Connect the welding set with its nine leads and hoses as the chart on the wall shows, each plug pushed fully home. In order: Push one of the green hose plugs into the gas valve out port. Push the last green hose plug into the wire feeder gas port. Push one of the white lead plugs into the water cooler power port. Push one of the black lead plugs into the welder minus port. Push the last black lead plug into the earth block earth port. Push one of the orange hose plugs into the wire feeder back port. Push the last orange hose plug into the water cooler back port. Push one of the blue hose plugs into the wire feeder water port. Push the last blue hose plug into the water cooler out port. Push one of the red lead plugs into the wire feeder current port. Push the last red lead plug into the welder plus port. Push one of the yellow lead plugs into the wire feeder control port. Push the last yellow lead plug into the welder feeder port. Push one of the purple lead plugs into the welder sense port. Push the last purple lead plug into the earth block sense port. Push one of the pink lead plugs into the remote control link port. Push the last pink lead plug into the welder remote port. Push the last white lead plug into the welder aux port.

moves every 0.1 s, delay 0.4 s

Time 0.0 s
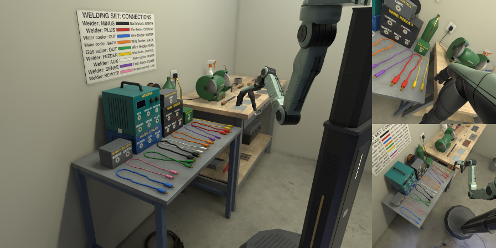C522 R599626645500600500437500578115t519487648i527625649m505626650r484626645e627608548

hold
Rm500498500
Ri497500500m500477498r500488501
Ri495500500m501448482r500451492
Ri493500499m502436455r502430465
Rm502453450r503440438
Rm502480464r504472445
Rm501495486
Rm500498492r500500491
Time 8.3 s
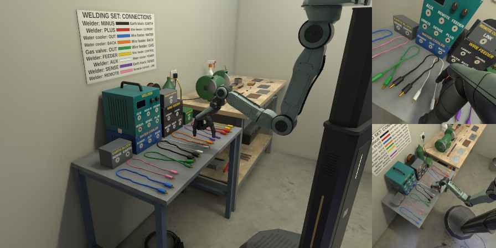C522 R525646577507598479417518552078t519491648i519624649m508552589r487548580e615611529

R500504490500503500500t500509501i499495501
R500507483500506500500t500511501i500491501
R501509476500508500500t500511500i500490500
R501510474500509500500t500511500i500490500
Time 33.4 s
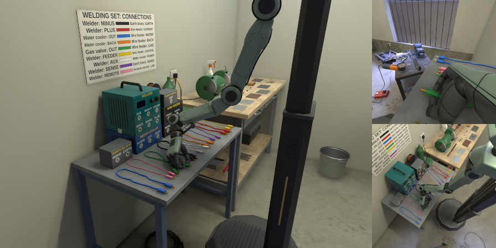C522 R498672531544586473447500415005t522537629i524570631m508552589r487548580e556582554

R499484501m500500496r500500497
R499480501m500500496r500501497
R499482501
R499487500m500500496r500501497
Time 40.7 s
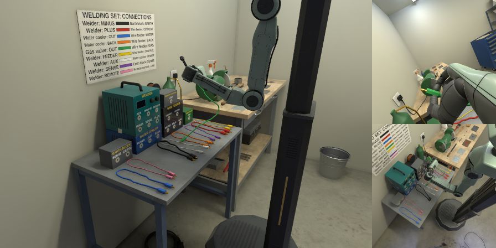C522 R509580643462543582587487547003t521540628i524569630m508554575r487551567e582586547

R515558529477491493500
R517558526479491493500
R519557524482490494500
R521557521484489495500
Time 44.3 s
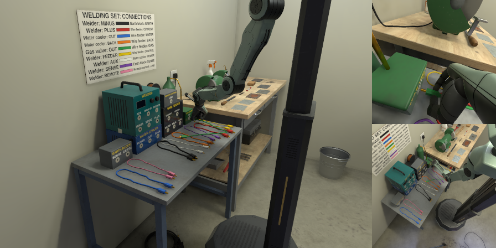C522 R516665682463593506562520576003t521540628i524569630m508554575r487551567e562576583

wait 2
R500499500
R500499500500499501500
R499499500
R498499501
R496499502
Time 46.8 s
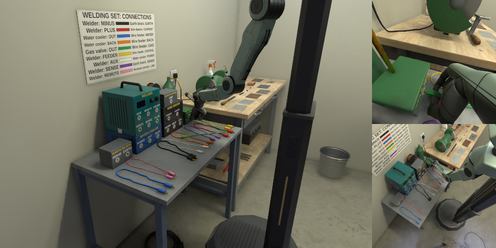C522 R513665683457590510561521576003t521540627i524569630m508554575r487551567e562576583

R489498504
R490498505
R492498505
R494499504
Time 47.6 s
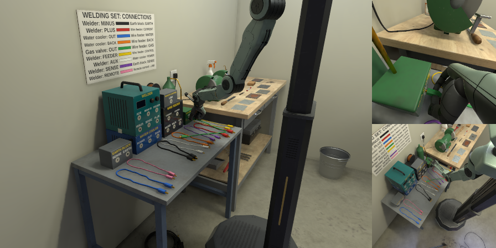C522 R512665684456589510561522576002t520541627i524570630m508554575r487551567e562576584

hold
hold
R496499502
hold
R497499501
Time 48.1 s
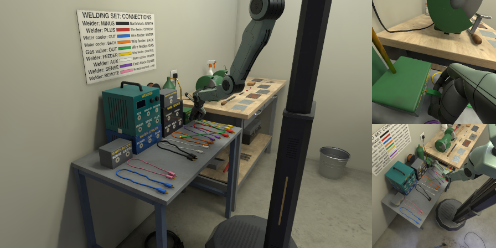C522 R512665684456589510561522576002t520541627i524570630m508554575r487551567e562576584

R498499501
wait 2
R495499501
R492498502
R490497502
R488497503
R487496502
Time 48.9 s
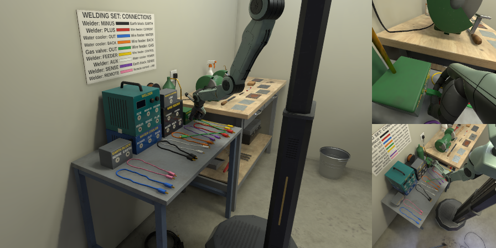C522 R512665684456589510561521577002t520541627i524570630m508554575r487551567e562576583

R487496502
R486496501
R486496501
R487497503
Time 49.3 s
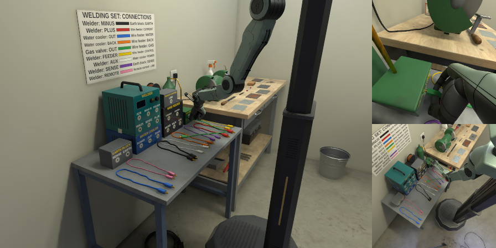C522 R512665683456589510561522576002t520541627i524570630m508554575r487551567e561576584

R488498505
R489499506
R490500507
R494499506
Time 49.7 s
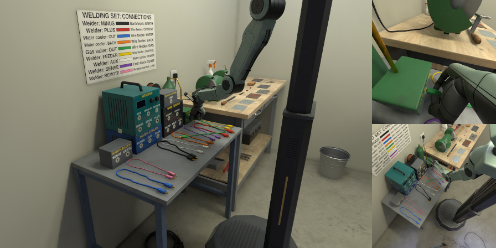C522 R511665683456589510562522576001t520543626i524572631m508554575r487551567e561576584

R495499505
R497500503
R499499501
R499499501
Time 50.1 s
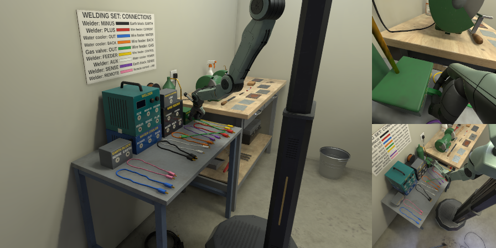C522 R511665684456589510561522576001t520542626i524571631m508554575r487551567e561575585

hold
hold
hold
hold
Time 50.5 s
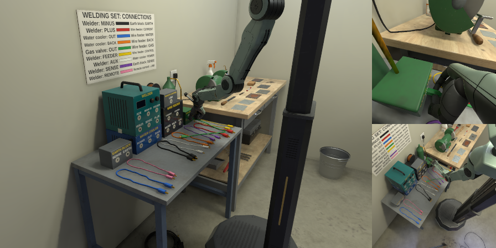C522 R511665684456589510560521577002t520542626i524571631m508554575r487551567e561576584

R500500501
R500500500
R500500499
R501500499
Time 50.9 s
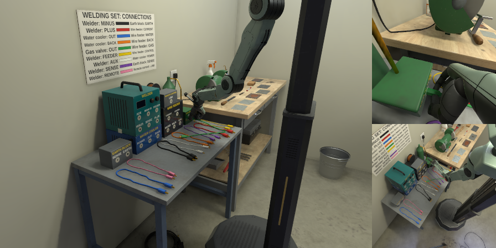C522 R511665684456589510560521577002t520542626i524571631m508554575r487551567e561576584

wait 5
Rt502511495i503486493
Rt499500500i500499500
Rt500499500i499500500
Ri499500500
Rt500500499i500500499
Rt500499499i500501499
Rt500495500i500505499m500500501r500500501
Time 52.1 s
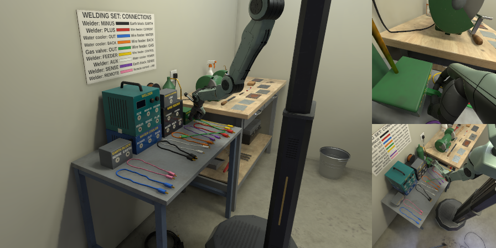C522 R512665684456589510560521577004t521540627i524571632m508554575r487551567e562576584

Rt501490503i499509499m500499506r500498506
Rt501492502m500499507
R500499500t501497502i499503500m500500507r500499506
R501498500t501502500m500500507r500499508
R503496499i500499500m500500506r500499509
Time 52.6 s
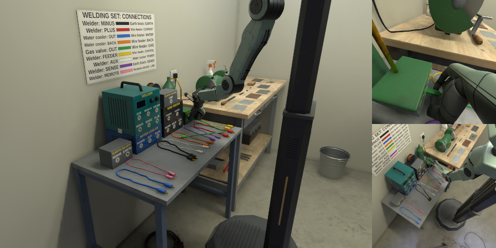C522 R512665684456589510560521577009t521536626i524575631m508554576r487551568e562576584

R505491497m500499505r500499508
R507484494r500500502
R509476490r500500498
R510470485
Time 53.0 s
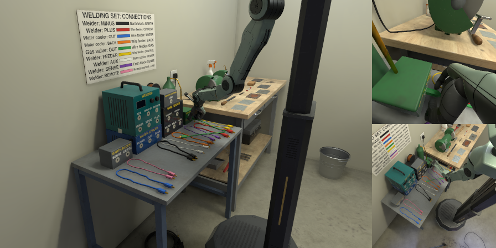C522 R512664684456589510560521577016t522532629i523581631m508553586r487549577e562577583

R510466482
R509462479
R508461476500498500500
R508466471501493500500
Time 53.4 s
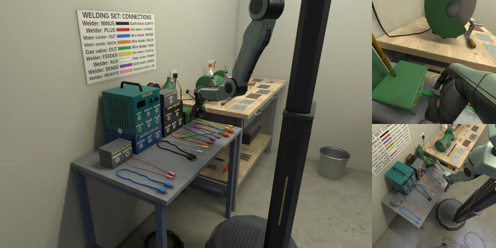C522 R515656680456589510561521577014t522533628i523580631m508552589r487548581e568581574

R508473467502488500500
R506483464503483501500
R501493463504478501500
R491501465505474502500
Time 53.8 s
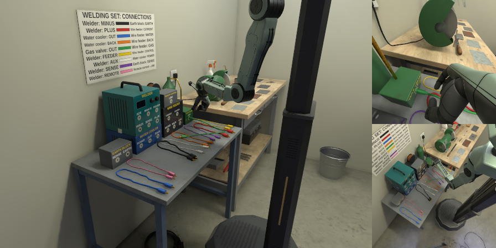C522 R519639670456589510559520578015t522533628i523580631m508552589r487548580e575584562

R481506468505472503500
R470509471505472503500
R463510474505472504500
R461512475504472505500
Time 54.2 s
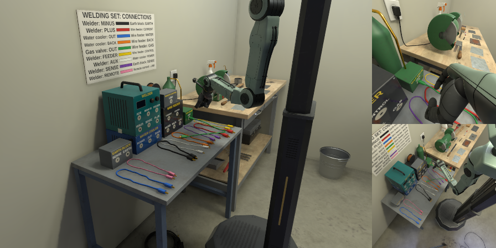C522 R520633654454589502535515592015t522533628i523580631m508552589r487548580e583586547

R465514473504473505500
R475517469504476505500
R486521466503479505500
R497527467502483504500
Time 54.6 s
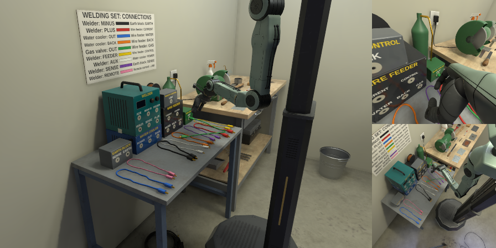C522 R506637641453588489493508599015t522533628i523580631m508552589r487548580e585586545

R503531472501487503500
R505531480500492502500
R503527489500496502500
R502520496
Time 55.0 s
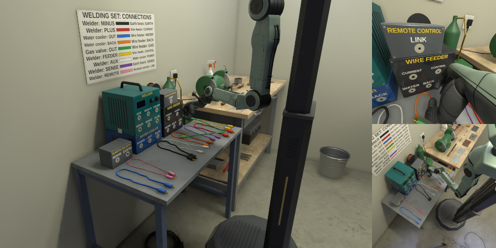C522 R496646627454586478459502591015t522533628i523580631m508552589r487548580e586586542

R501513499
R500506500
hold
hold
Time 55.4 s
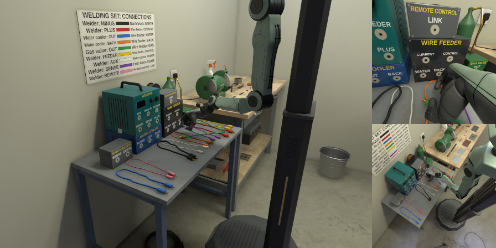C522 R498658619454585473449500586015t522533628i523580631m508552589r487548580e587586542

hold
hold
R500504499t500499500
R500509499500500501500
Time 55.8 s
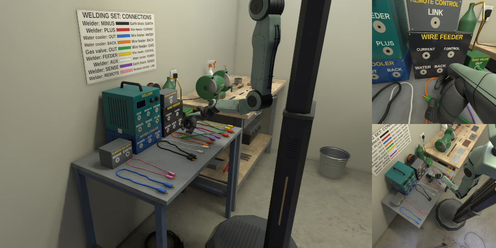C522 R498660620454585473449500586015t522533628i523580631m508552589r487548580e587586542

R500515498500499502500
R499518498
R499517499501500501500
R499514500
R499510499
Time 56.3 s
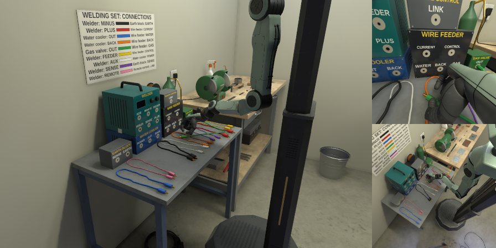C522 R498664619453584473449499586015t522532628i523580631m508552589r487548580e586586543

R499506499
hold
hold
hold
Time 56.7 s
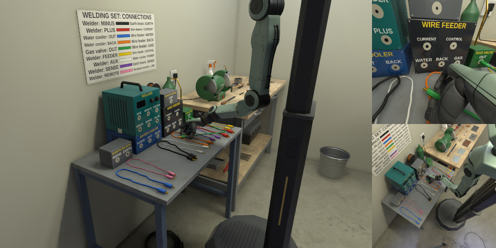C522 R497671619452584474448498586015t522532628i523580631m508552589r487548580e584586545

hold
Rr500500501
hold
Rr500500502
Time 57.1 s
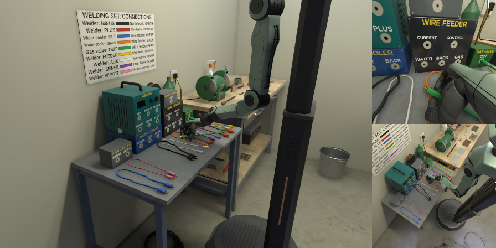C522 R497671619452584474449497586015t522532628i523580631m508552589r487548579e584586546

hold
Rt500501500i500498500r500500501
Rt500505500i501495500
hold
Ri501495500
Rt500502500i500495500
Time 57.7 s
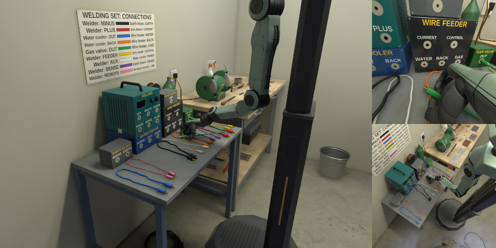C522 R497671619452584474449497586015t522532628i523580631m508552589r487548579e584586546

Ri500495500
Rt500502500i501495500
Rt500503499i501495498r500501500
Rt501513494i502487493m500500497r500501497
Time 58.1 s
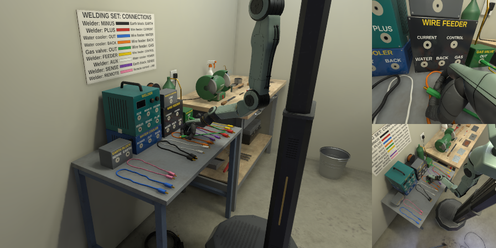C522 R497671619452584474449497586008t522537628i524575631m508552589r487548579e584586546

Rt503522488i504479487m500500496r500500496
Rt503524487i505478486r500500497
R501496500m500500496r500500497
R502490500m500500496r500500497
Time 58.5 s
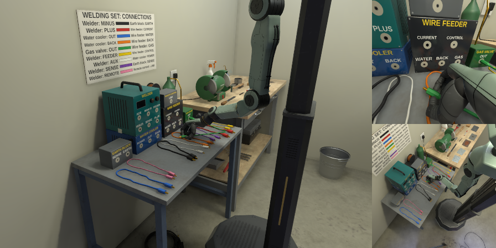C522 R497671619452584474449497586005t522537629i524571631m508552589r487549579e584586546

R502484501m500500496r500500497
R502479501i505478487m500500496r500500497
R502482501m500500496r500501497
R501488500
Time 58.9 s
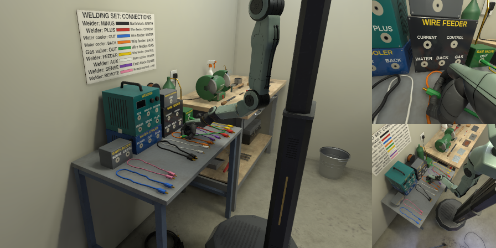C522 R497670619452584474449498586002t521539627i524569630m508552584r487549575e585586545

R500494501t505523488m500501497r500501497
R500498501
hold
Rm500501499r499501498
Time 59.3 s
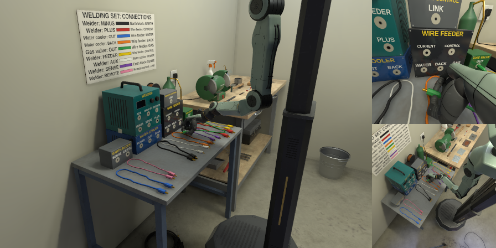C522 R498662619452584474449497586002t521540627i524569630m508553579r487550571e587586542

hold
R500500502500503500500
R500500505500506499500
R500499508500511498500
R499499511500515498500
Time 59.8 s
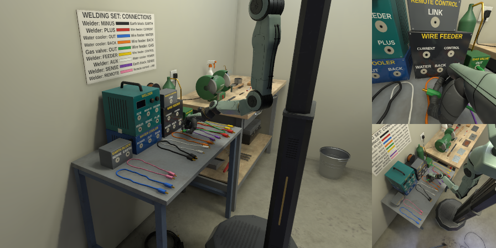C522 R498661619452584474449498586003t521540627i524570630m508554576r486551568e587586542

R499499512500515498500
R499499511501514498500
R499499511501514498500
R500500510500514498500
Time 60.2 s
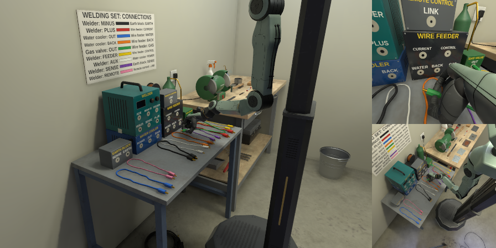C522 R498661622451585480460499592003t521540627i524570630m508554576r486551567e588586541

R499499510500514499500
R499499511500514499500
R499500512500515498500
R499500512500515498500
